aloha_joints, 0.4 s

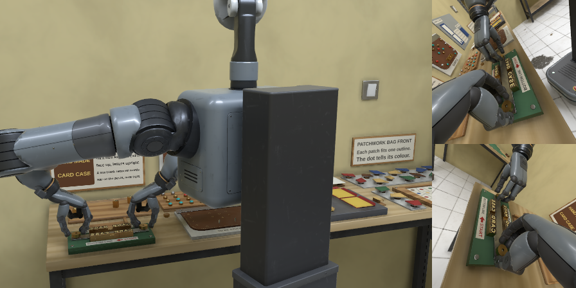R joints 45 37 -77 118 23 -58 47, 441 82 48, 3 1 -100, 65 76 3, 27, tips 17 25 123, 25 68 124, 6 68 125, -13 40 66. L joints 38 76 -53 100 117 -61 -74, 496 278 49, 0 -1 -100, 2 100 -1, 28, tips 17 -25 124, 25 -69 125, 6 -69 124, -13 -40 67. Torso joints 714. Base. Camera -795 635 578, 82 -54 -21, -55 -83 0
[0.669, 1.334, -0.918, 1.748, 2.042, -1.060, -1.299, 0.29, 0.017, -0.025, 0.124, 0.025, -0.069, 0.125, 0.006, -0.069, 0.124, -0.013, -0.040, 0.067, 0.789, 0.650, -1.345, 2.054, 0.405, -1.018, 0.818, 0.28, 0.017, 0.025, 0.123, 0.025, 0.068, 0.124, 0.006, 0.068, 0.125, -0.013, 0.040, 0.066, 0.714, 0.000, 0.000, 0.000]

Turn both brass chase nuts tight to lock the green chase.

[0.567, 1.540, -1.020, 2.058, 1.627, -0.499, -0.422, 0.29, 0.016, -0.025, 0.123, 0.026, -0.068, 0.125, 0.006, -0.069, 0.124, -0.013, -0.041, 0.066, 1.093, 0.745, -1.455, 1.959, 1.215, -0.664, -0.075, 0.29, 0.016, 0.025, 0.123, 0.025, 0.069, 0.124, 0.006, 0.069, 0.125, -0.013, 0.041, 0.066, 0.714, 0.000, 0.000, 0.000]
